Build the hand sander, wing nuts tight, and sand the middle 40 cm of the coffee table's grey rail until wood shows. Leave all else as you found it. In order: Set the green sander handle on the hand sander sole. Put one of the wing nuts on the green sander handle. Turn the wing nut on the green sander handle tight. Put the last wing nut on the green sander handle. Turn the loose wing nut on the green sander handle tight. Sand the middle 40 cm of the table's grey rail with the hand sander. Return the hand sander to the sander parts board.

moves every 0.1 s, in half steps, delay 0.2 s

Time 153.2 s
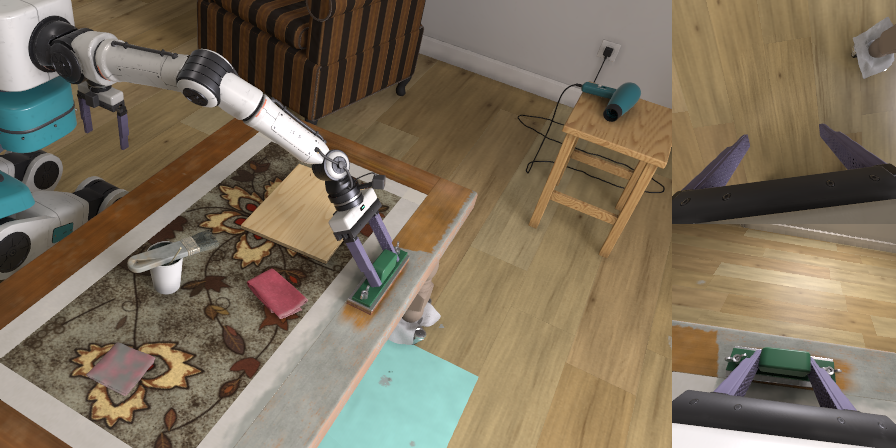C541 R555748495555579471453500412079e458650518 L363792659500600500588500452128e288731656

hold
hold
hold
R469546476
R449546439
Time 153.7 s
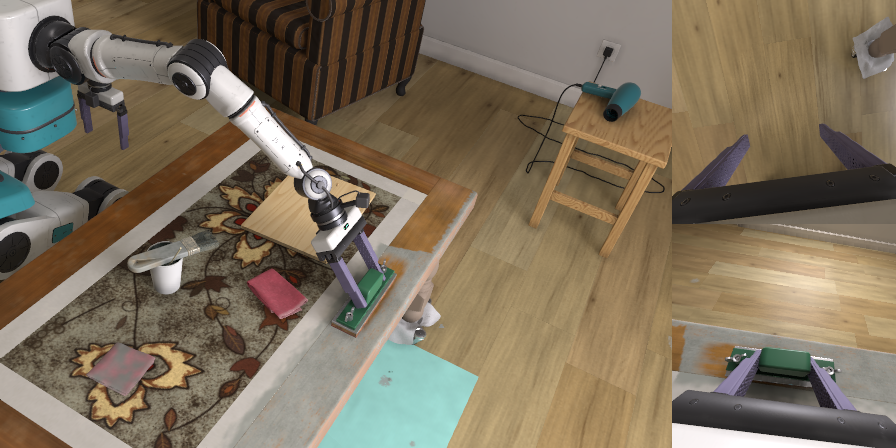C541 R550748485555579471453500412079e456648516 L363792659500600500588500452128e289731656

R437546416
R434546411
R432546412
R433546414
R433546414
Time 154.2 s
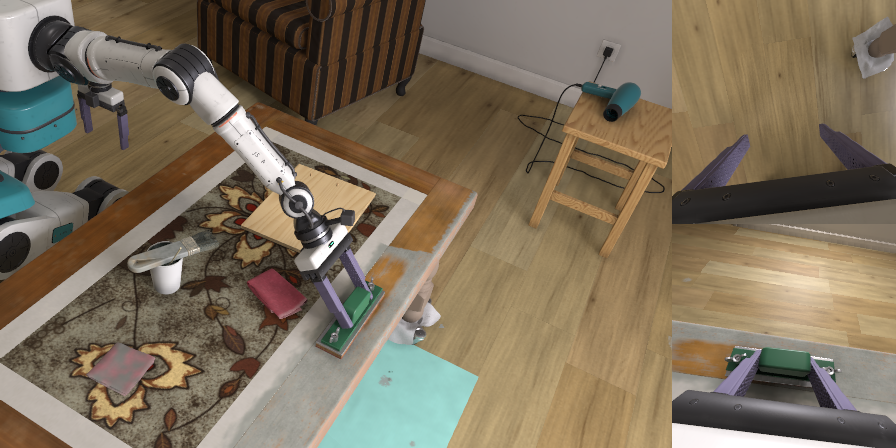C541 R540748465555579471453500412079e448648504 L363792659500600500588499452128e289731656

R433544414
R433544414
R435542413
R457542455
R500540530
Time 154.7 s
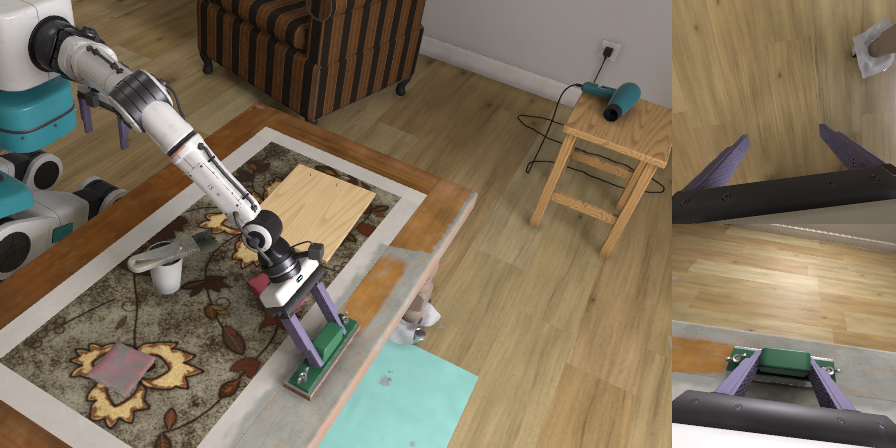C541 R526748441554579471452500412079e431656488 L363793659500600500588499452128e289731656

R533538587
R553538619
R529538580
R484538500
R454538441
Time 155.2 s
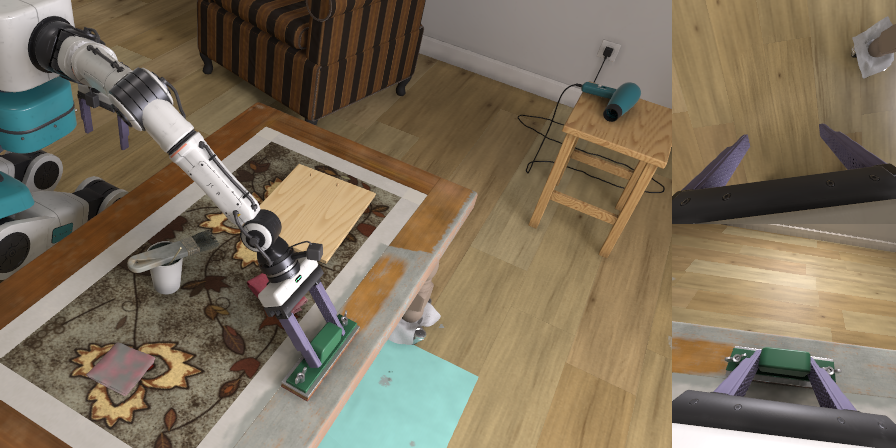C541 R530748450554579470451500413079e440650496 L363792659500600500588500452128e289731656

R433538405
R454540448
R499538528
R533536587
R553536619504500507500
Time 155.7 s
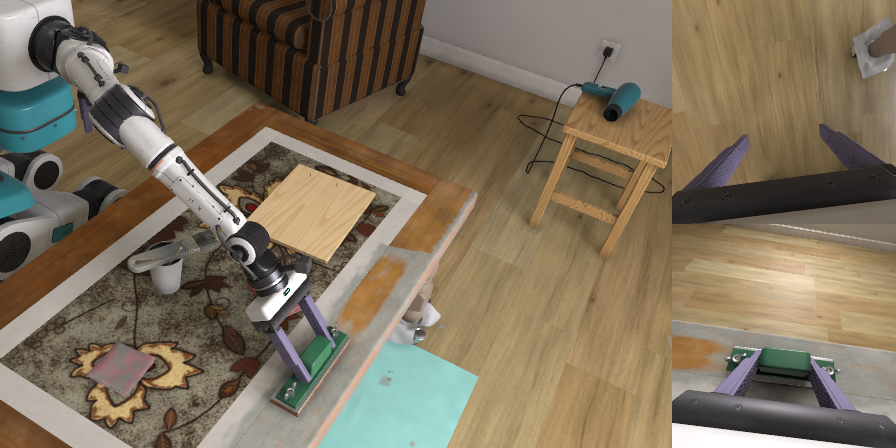C541 R523748437554578470452500412079e430656487 L363792659500600500588500452128e289731656

R528538578
R485538497
R454538441
R435538405
R455538447
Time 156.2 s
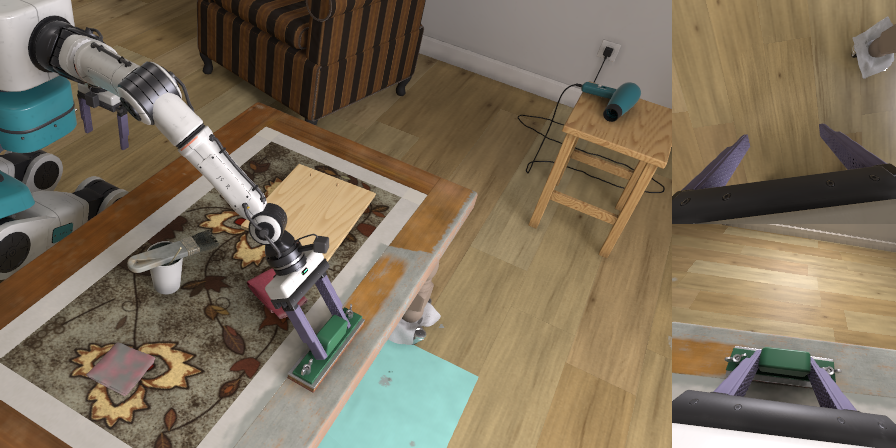C541 R529748447554579470451500413079e435654491 L363793659500600500588500452128e288731656

R499538528
R532536585
R553536619
R529538580
R486538499
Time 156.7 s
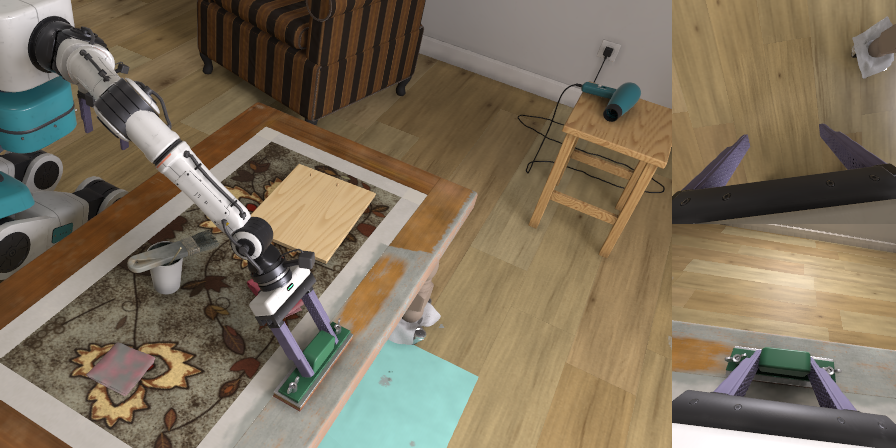C541 R528748445554578469451500413079e438651494 L363792659500600500588500452128e289731656

R453538439
R433538405
R455540447
R501538527
R535536586
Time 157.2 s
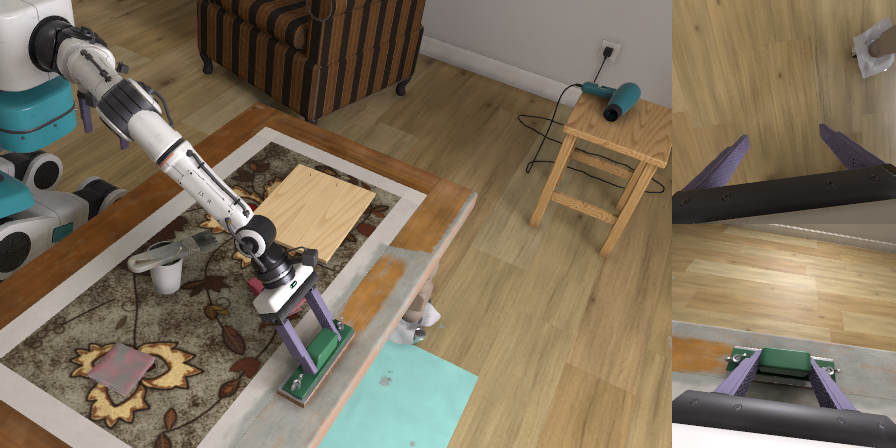C541 R523748437554578470452500412079e429658486 L363792659500600500588499452128e288731656

R553536619
R529538580
R486538499
R454538441
R433538405
